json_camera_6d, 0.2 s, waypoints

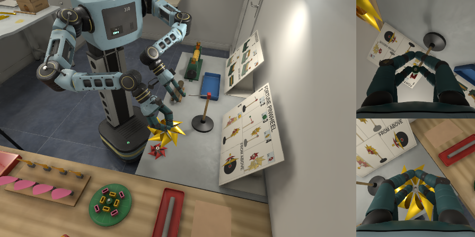R -44 30 764, 57 76 31, -63 65 -42, 0, tips 19 -8 130, 19 6 131, -19 13 132, -19 -14 131. L 5 -104 898, 59 76 27, -8 -27 96, 0, tips 19 5 130, 19 -8 130, -19 -14 131, -19 15 131. Base. Camera 1535, 6 -69 -73
{"right": {"position": [-0.044, 0.030, 0.764], "rotation": [0.526, -0.043, -0.849, -0.633, 0.648, -0.424], "gripper": 0.000, "thumb": [0.019, -0.008, 0.130], "index": [0.019, 0.006, 0.131], "middle": [-0.019, 0.013, 0.132], "ring": [-0.019, -0.014, 0.131]}, "left": {"position": [0.005, -0.104, 0.898], "rotation": [-0.803, 0.589, 0.097, -0.082, -0.270, 0.959], "gripper": 0.000, "thumb": [0.019, 0.005, 0.130], "index": [0.019, -0.008, 0.130], "middle": [-0.019, -0.014, 0.131], "ring": [-0.019, 0.015, 0.131]}, "base": [0.000, 0.000, 0.000]}

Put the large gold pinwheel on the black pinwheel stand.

{"right": {"position": [-0.044, 0.030, 0.764], "rotation": [0.526, -0.043, -0.849, -0.633, 0.648, -0.425], "gripper": 0.000, "thumb": [0.019, -0.007, 0.129], "index": [0.019, 0.002, 0.129], "middle": [-0.019, 0.007, 0.130], "ring": [-0.019, -0.007, 0.129]}, "left": {"position": [0.009, -0.104, 0.897], "rotation": [-0.800, 0.587, 0.123, -0.060, -0.282, 0.958], "gripper": 0.000, "thumb": [0.019, 0.004, 0.130], "index": [0.019, -0.005, 0.129], "middle": [-0.019, -0.009, 0.129], "ring": [-0.019, 0.009, 0.129]}, "base": [0.000, 0.000, 0.000]}
